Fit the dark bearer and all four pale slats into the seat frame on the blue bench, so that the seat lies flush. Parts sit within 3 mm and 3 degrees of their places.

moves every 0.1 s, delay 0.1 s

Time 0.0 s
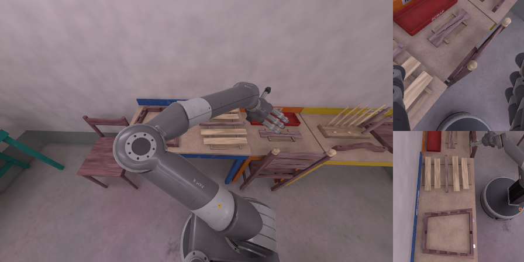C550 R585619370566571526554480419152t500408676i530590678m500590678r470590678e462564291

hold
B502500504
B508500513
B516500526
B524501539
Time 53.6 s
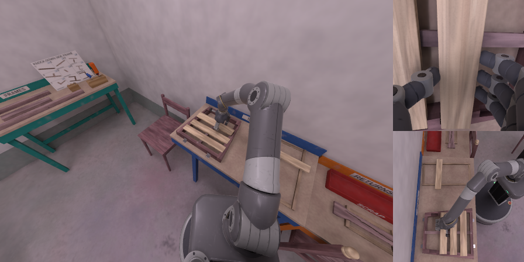C550 R544694424507599515561484577050t500463675i530536678m500536678r470536678e553564337

R502500498
R501501498500500499500
R500502499499500498500
R499502499498500499500
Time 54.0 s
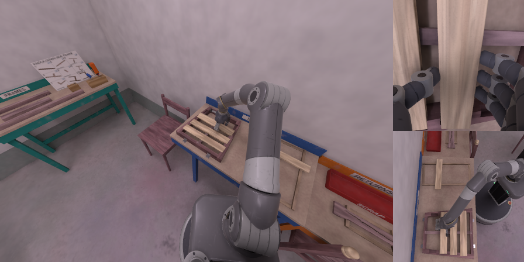C550 R544694423508599514561484577050t500463675i530536678m500536678r470536678e553565337

R499501498497500501500
R500502499496500504500
R501504501494500505500
R501505501493500505500
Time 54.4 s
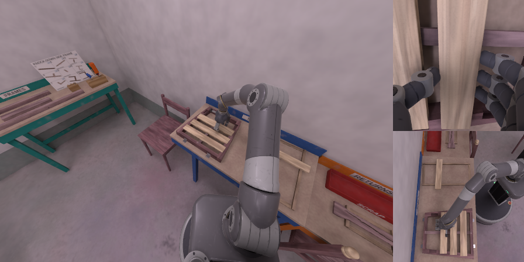C550 R544696423505599509562490578050t500463675i530536678m500536678r470536678e554567339

R500505501
R500505501
R500503500
hold
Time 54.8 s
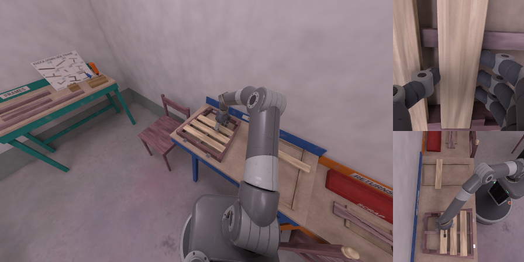C550 R544698424502600504562496578050t500463675i530536678m500536678r470536678e556572341

hold
Rt500517495i500490497m500490498r500490498
Rt500505499i500497499m500497499r500497499
Rt500499500i500501500m500501500r500501500
Rt500498500i500502500m500502500r500502500
Rt500498500i500503500m500503500r500503500
R500500500t500498500m500502500r500502500
hold
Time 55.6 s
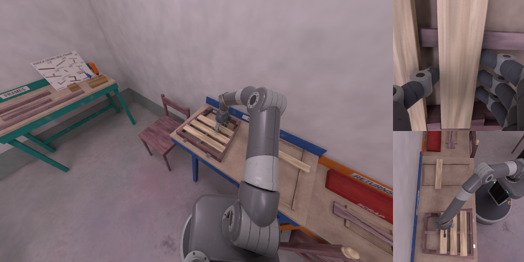C550 R544698424502600504562496578055t500461675i530539678m500539678r470539678e556572341

Rt500498500
hold
Rt500498500
hold
Rt500497500
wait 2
R499491500
R500481499501500501500
R504472499506500504500
R510470498510500507500t500498500i500502500m500502500r500502500
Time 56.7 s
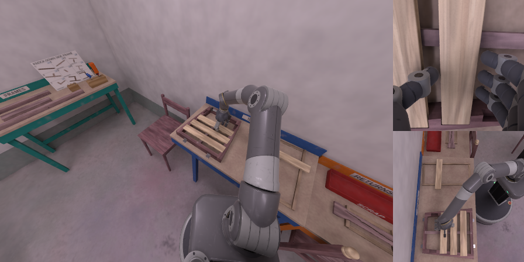C550 R544694424501600505562495578058t500458675i530540678m500539678r470539678e557570339

R519474495514500509500
R526481493516500509500
R531487492516500509500e546485466
R534492493517500509500t500500501e550494466
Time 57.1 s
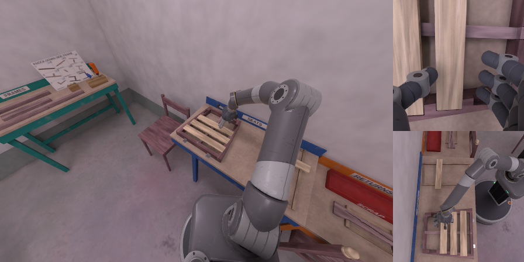C550 R551683422490596525563487577061t500457675i530541678m500541678r470541678e569557327

R537495493518501508500e551501465
R538496493518501507500e551507464
R540495493518501505500e551513463
R544496492518501504500e552519460
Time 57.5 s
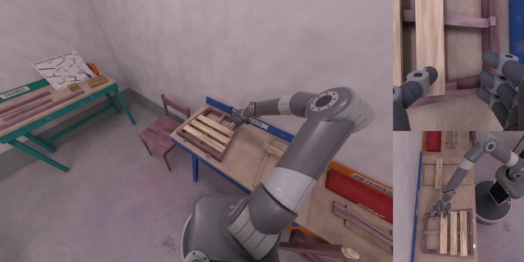C550 R564680420482587546565476572061t500457676i530541678m500541678r470541678e590557311

R547498489517501502500e554527455
R551498487517502500500
R552498485515503499500
R552499482512503497500
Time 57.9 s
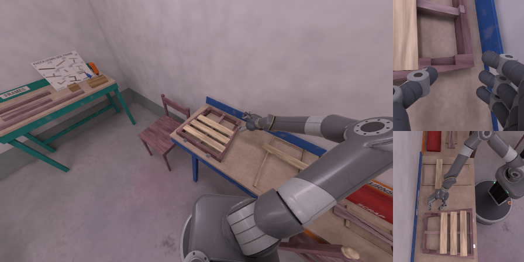C550 R587677415480569569567458561061t500457676i530541678m500541678r470541678e611566292

R550501479509503496500
R548501476505504495500
R546501472501504493500
R543502469498503492500
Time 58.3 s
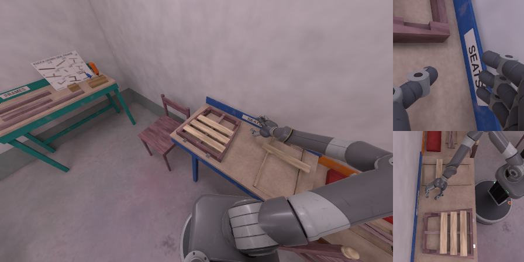C550 R607677408487560579567447552061t500457676i530541678m500541678r470541678e622575273

R541503467495503493500
R540503465491504493500
R537503463488504493500
R534503462485503493500
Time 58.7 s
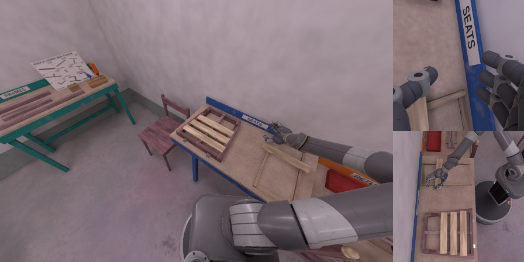C550 R628678391500567575563442552061t500457676i530541678m500541678r470541678e620569264

R533504463482502495500e480471509
R530505465481502496500
R525506468481501498500
R523506470480501499500
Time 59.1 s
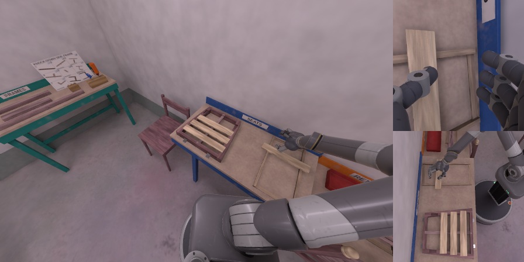C550 R642681374508582556561451563061t500457676i530541678m500541678r470541678e613558266

R523507473480501500500
R521507476480501501500
R520509477480500502500
R520511480481500502500
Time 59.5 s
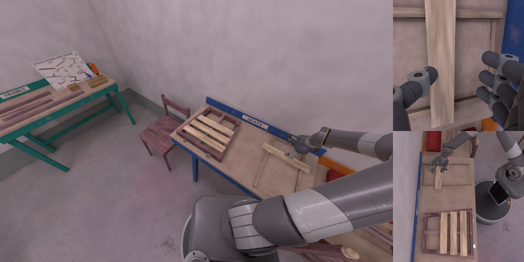C550 R653684361507595531562472573061t500457676i530541678m500541678r470541678e610556273

R517514485484500502500
R513515490487500502500
R508515494491500502500
R504514498495500501500
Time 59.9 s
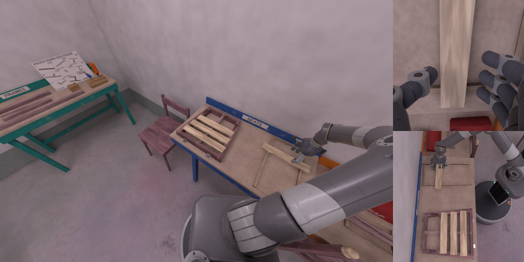C550 R660690352503600507562492578061t500457676i530541678m500541678r470541678e612562283

R501510500
hold
hold
hold
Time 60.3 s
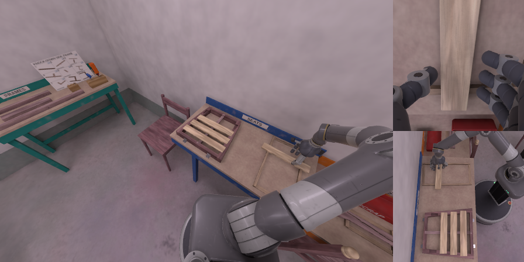C550 R661694352502600503562496578061t500457676i530541678m500541678r470541678e613566286

R500505499
R499510499
R499515500
R500516500
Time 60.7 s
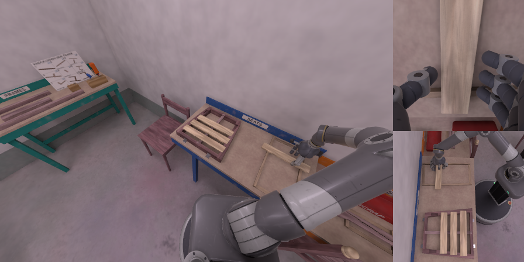C550 R661697352502600503563496578061t500457676i530541678m500541678r470541678e614566286

R500513500
R500509500
R500504500
hold
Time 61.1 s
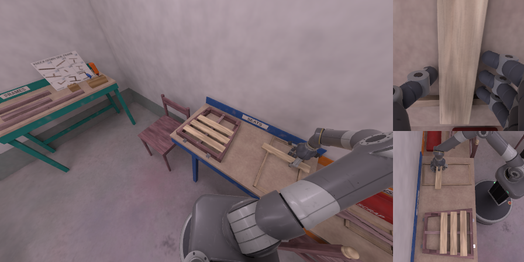C550 R661703352502600503562496578061t500457676i530541678m500541678r470541678e615570288

hold
Rt500509500i500491500m500492501r500492501
Rt500503499i500499499m500499500r500499500
Rt500511498i500494499m500495500r500495500
Rt500518495i500492498m500492498r500492498
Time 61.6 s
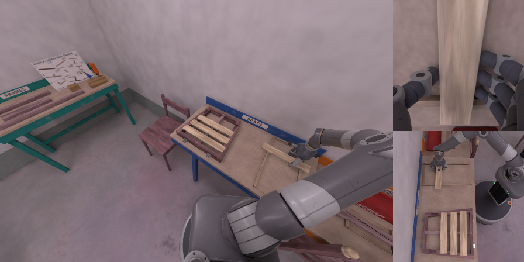C550 R661703352502600503562496578054t500460676i530538678m500538678r470538678e615570288

Rt500525492i500487497m500488497r500488497
Rt500522493m500488497r500488497
Rt500524493i500485497m500485497r500485497
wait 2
R500491500m500486497r500486497e499496496
R499481501e496490494
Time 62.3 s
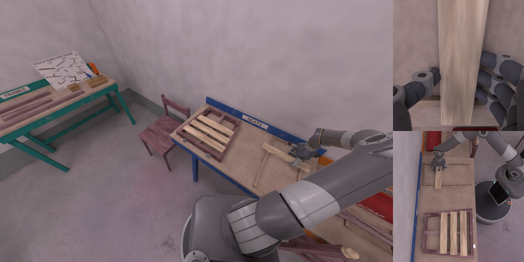C550 R661703352502600503562496578050t500463675i530537677m500537678r470537678e615570288

R496469503e491483494
R491463507e488479495
R480469517501500500500
R468481526501500500500
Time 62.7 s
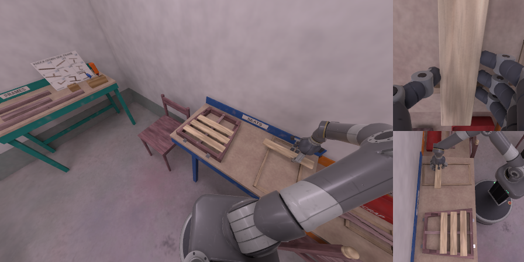C550 R658689354503600503563495578050t500463675i530537678m500537678r470537678e612563286

R461492533501500500500
R459498534501500500500
R459499533502500500500
R459500533502500500500
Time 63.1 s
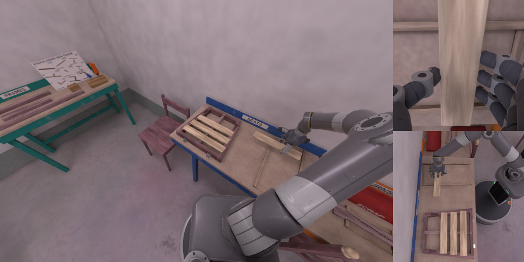C550 R641686368504600505562494578050t500463675i530537678m500537678r470537678e605558292

R460499533e487500519
R460499534502499500500e487501519
R459499534e486501521
R458499534502500500500e484501522
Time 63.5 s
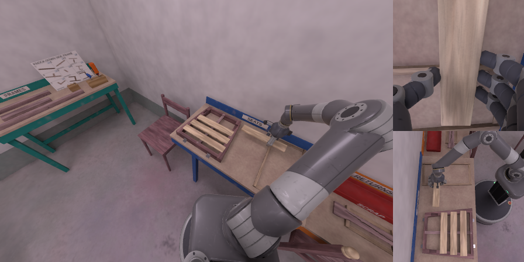C550 R623686383504600507562492578050t500463675i530537678m500537678r470537678e598557302

R459500533502500500500e484503522
R460500533502500500500e484504522
R460499533502500499500e483505522
R459499533
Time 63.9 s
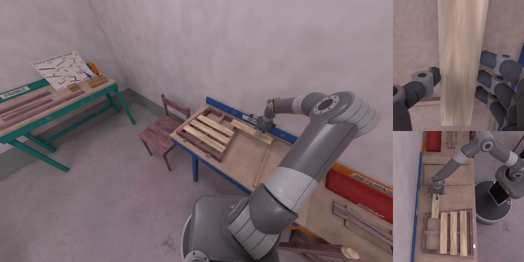C550 R608686397505599509562490578050t500463675i530537678m500537678r470537678e591558312

R459499534502499500500
R460500534502499500500
R460500533502500500500
R459499533502500500500
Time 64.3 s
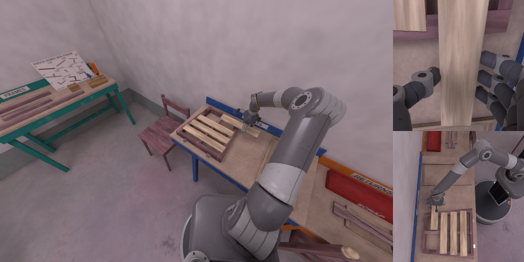C550 R590686412505599511562488578050t500463675i530537678m500537678r470537678e582562323

R459499533502500500500
R460499533502500499500e479515521
R461500532502499499500
R463501531502499500500
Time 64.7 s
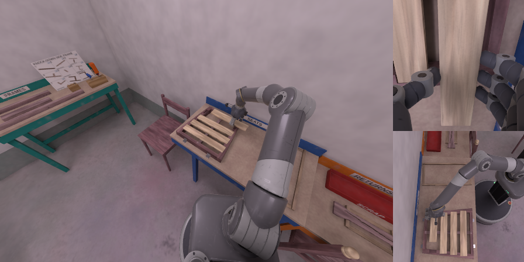C550 R570686429507599513561486578050t500463675i530537678m500537678r470537678e572568333

R468505526502500500500
R476509520502500500500
R486512511
R495512505
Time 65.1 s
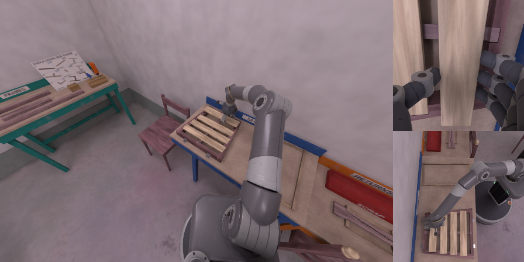C550 R557689440507599514561484578050t500463675i530537678m500537678r470537678e563576341

R499507501
hold
hold
hold
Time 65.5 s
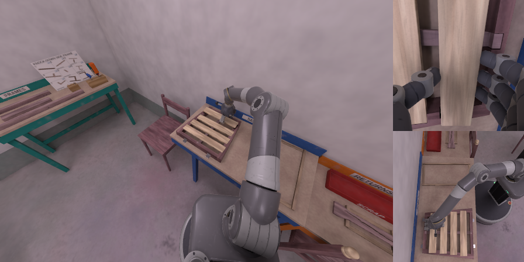C550 R556692440507599515561484578050t500463675i530537678m500537678r470537678e562579342

R500500500
R500502499
R500504499
R501505499
R501505500
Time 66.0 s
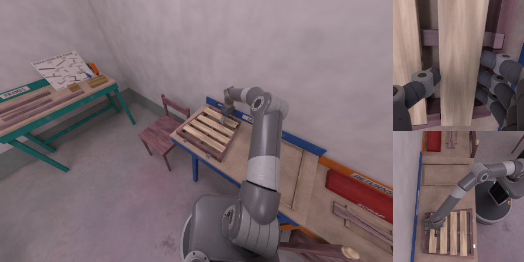C550 R556692440507599515561484578050t500463675i530537678m500537678r470537678e562579343

R501503499
R502501498
R502501498500500499500
R500502499499500498500
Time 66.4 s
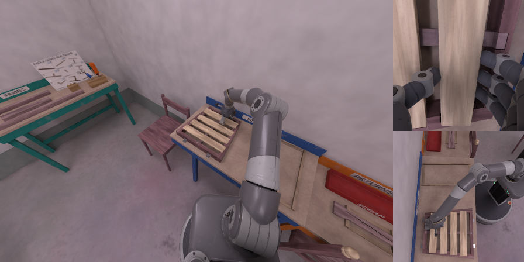C550 R557694440507599515561484578050t500463675i530537678m500537678r470537678e563580343

R499502498498500499500
R499501498497500501500
R500501499496500504500
R501503501494500505500
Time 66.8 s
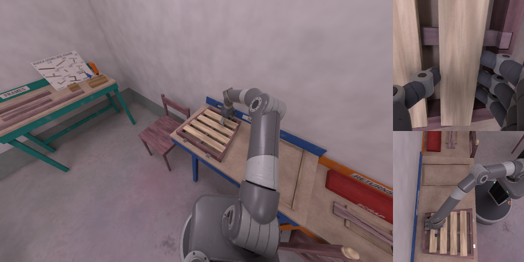C550 R557695439508599512561486578050t500463675i530537678m500537678r470537678e561581344

R501505501493500505500
R501506501
R500506500
R500503500500500501500
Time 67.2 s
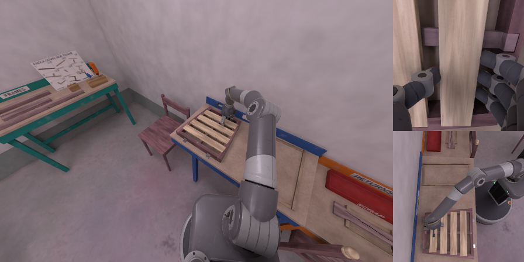C550 R557698439502600504562496579050t500463675i530537678m500537678r470537677e562589346

hold
hold
Rt500517496i500490498m500490498r500491498
R500500500t500505500i500497500m500497500r500497500
Rt500499500i500501500m500501500r500501500
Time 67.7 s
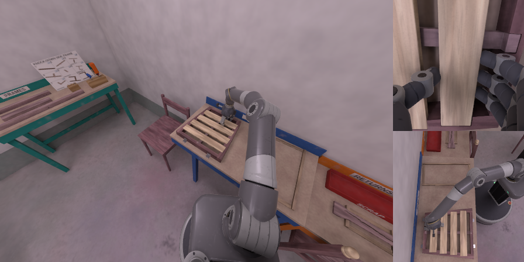C550 R557698440501600504562496579050t500463675i530537678m500537678r470536677e562589347

R500500500500500500500t500498500i500502500m500502500r500502500
Ri500502500m500502500r500502500
hold
R500499500t500499500
R500493500
R500485500
R500479500504500500500
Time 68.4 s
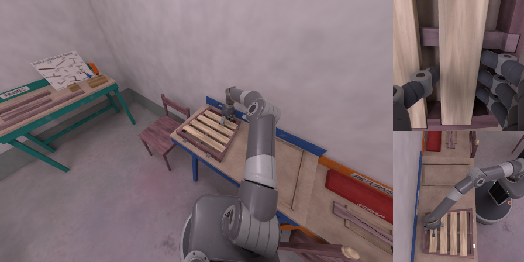C550 R557697439501600504562496579055t500461676i530539678m500539678r470539678e562589346

R500479499508500501500t500495500i500503500m500503500r500503500
R501478498511500502500t500487500i500511500m500511500r500511500e519468480
R501478498513500503500i500511500
R500478498514500503500
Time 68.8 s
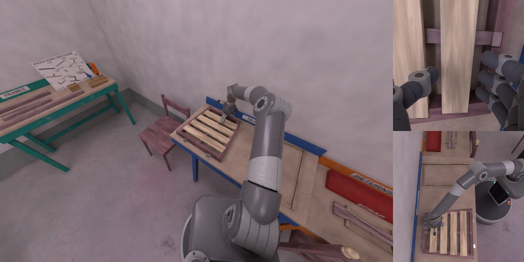C550 R557688440500599515562488578062t500457676i530542678m500542678r470542678e566577341

R500478498514500503500m500504500
R500478498514500503500
R501478499514500503500
R501478498514500503500
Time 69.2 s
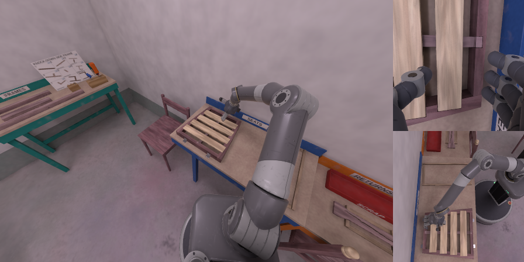C550 R557678439496593536562474574079t500448676i530550678m500550678r470550678e572564330

R500479498514500503500
R500479499514500503500
R501479499514500503500
R500480499513500502500
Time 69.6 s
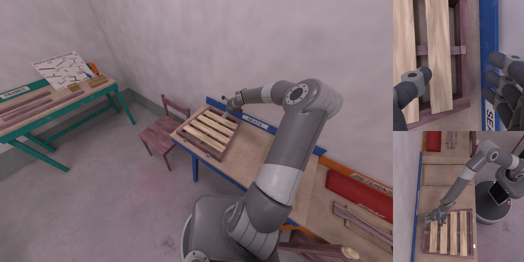C550 R557668439493583555564461567079t500448676i530550678m500550678r470550678e573554321

R500481499513500502500
R499484499511499502500
R500487499509499502500
R502491499506500502500
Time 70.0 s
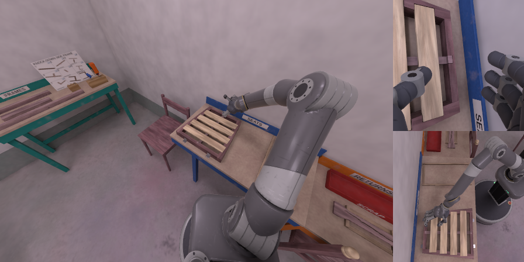C550 R557659439490571570565451558079t500448676i530550678m500550678r470550678e570546315

R500493500504500501500
hold
R500499500501500500500
hold
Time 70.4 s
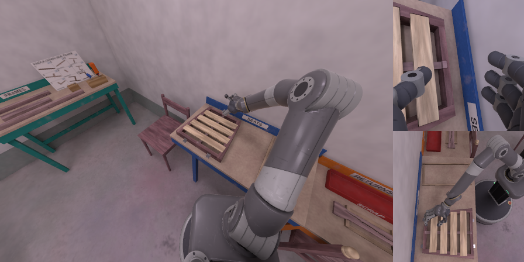C550 R557656439489566574566448555079t500448676i530550678m500550678r470550678e568545314

hold
hold
hold
hold
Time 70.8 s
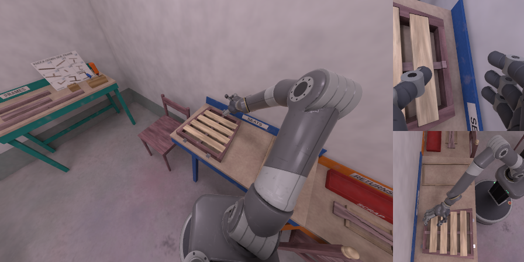C550 R557656439489565575566448555079t500448676i530550678m500550678r470550678e568544314

hold
hold
hold
hold
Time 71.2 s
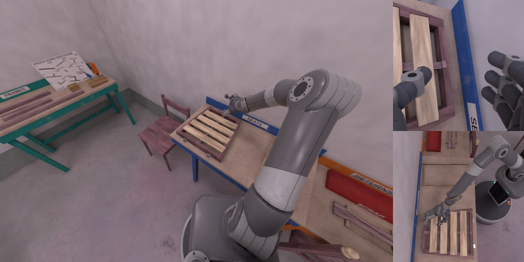C550 R557656439489566575566448555079t500448676i530550678m500550678r470550678e568544314

done
